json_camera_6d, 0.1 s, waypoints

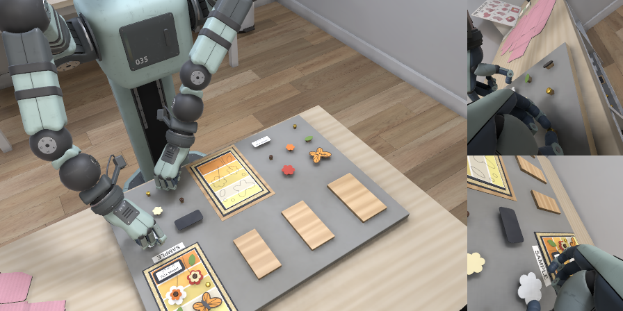R -182 174 776, 5 68 73, 87 33 -37, 27, tips 13 12 90, 13 67 91, 5 36 63, -8 34 56. L -152 70 895, 5 68 73, 49 -65 57, 1, tips 14 -27 90, 16 -45 91, 5 -36 59, -8 -34 53. Base. Camera 1516, -5 -68 -73
{"right": {"position": [-0.182, 0.174, 0.776], "rotation": [0.494, -0.653, 0.575, 0.868, 0.334, -0.367], "gripper": 0.027, "thumb": [0.013, 0.012, 0.090], "index": [0.013, 0.067, 0.091], "middle": [0.005, 0.036, 0.063], "ring": [-0.008, 0.034, 0.056]}, "left": {"position": [-0.152, 0.070, 0.895], "rotation": [-0.869, -0.334, 0.365, 0.492, -0.654, 0.574], "gripper": 0.001, "thumb": [0.014, -0.027, 0.090], "index": [0.016, -0.045, 0.091], "middle": [0.005, -0.036, 0.059], "ring": [-0.008, -0.034, 0.053]}, "base": [0.000, 0.000, 0.000]}

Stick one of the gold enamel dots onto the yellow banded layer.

{"right": {"position": [-0.182, 0.174, 0.776], "rotation": [0.494, -0.653, 0.575, 0.868, 0.334, -0.367], "gripper": 0.028, "thumb": [0.013, 0.011, 0.090], "index": [0.013, 0.066, 0.091], "middle": [0.005, 0.036, 0.063], "ring": [-0.008, 0.034, 0.056]}, "left": {"position": [-0.151, 0.066, 0.888], "rotation": [-0.871, -0.331, 0.362, 0.488, -0.654, 0.578], "gripper": 0.000, "thumb": [0.014, -0.029, 0.090], "index": [0.016, -0.044, 0.090], "middle": [0.005, -0.036, 0.058], "ring": [-0.008, -0.035, 0.051]}, "base": [0.000, 0.000, 0.000]}
